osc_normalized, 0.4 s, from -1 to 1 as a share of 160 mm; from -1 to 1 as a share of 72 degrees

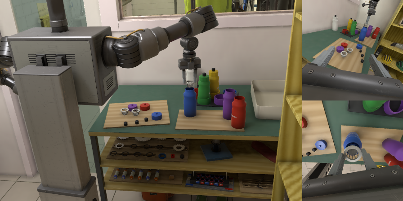R 547 -418 215, 0 1 -100, 36 -93 0, 47. L 379 113 201, 50 -85 -18, -86 -51 -1, 95. Base. Camera -1026 -658 830, 87 26 -41, 25 -97 -7

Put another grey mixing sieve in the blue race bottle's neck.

[-0.006, 0.000, -0.090, 0.000, 0.000, 0.000, 0.19, 0.000, 0.000, 0.000, 0.000, 0.000, 0.000, -0.73, 0.000, 0.000, 0.000]
